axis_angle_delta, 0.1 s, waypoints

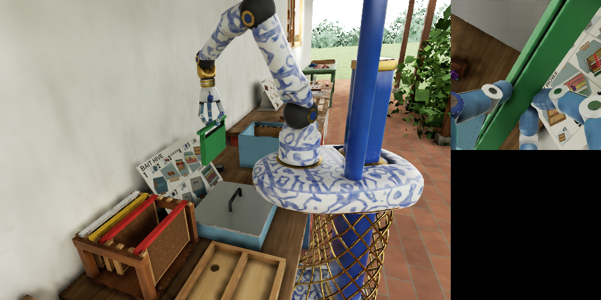R 369 -204 357, 0 1 -100, 91 -41 0, 17, tips 0 -22 147, 10 9 144, -10 9 144. Base. Camera 310 818 649, 1 -92 -38, -100 2 -8

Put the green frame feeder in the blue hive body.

position: -2.6 -4.9 0.0; rotation: -0.91 0.39 -0.16 0.5; gripper: 0.3; thumb: 0.0 1.2 -0.5; index: -0.4 -0.6 -0.3; middle: 0.5 -0.6 -0.3
base: 0.0 0.0 0.0
